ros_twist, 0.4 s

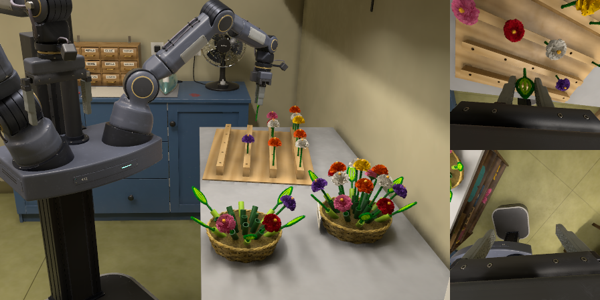R 389 -215 1204, 0 0 -100, 0 -100 0, 110. L 126 705 1002, 2 -15 -99, 85 -52 10, 32. Base. Camera 1312 -613 1512, -67 64 -38, 69 73 2

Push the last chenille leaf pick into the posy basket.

right_twist: {linear: {x: 0.000, y: 0.000, z: 0.000}, angular: {x: 0.00, y: 0.00, z: 0.00}}
right_gripper: {position: 0.110}
left_twist: {linear: {x: 0.174, y: -0.143, z: 0.017}, angular: {x: -0.35, y: 0.00, z: 0.60}}
left_gripper: {position: 0.000}
cmd_vel: {linear: {x: 0.000, y: 0.000}, angular: {z: 0.000}}
